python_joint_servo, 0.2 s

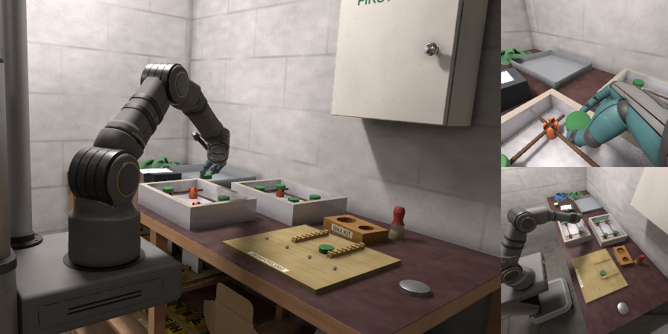R joints -29 40 0 84 -105 -22 144, 541 383 933, -16 63 -76, 97 26 1, 21, tips 12 15 104, 12 60 105, 6 38 53. Torso joints 512. Camera -231 -779 1199, 63 76 -17, 78 -63 6
arm.servo_j([-0.510, 0.697, -0.009, 1.467, -1.825, -0.385, 2.513])
arm.gripper.move(0.021)
arm.move_thumb(0.012, 0.015, 0.104)
arm.move_index(0.012, 0.060, 0.105)
arm.move_middle(0.006, 0.038, 0.053)
torso.move(0.512)

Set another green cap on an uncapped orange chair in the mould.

arm.servo_j([-0.544, 0.808, 0.011, 1.361, -1.805, -0.337, 2.508])
arm.gripper.move(0.006)
arm.move_thumb(0.013, 0.027, 0.102)
arm.move_index(0.014, 0.048, 0.102)
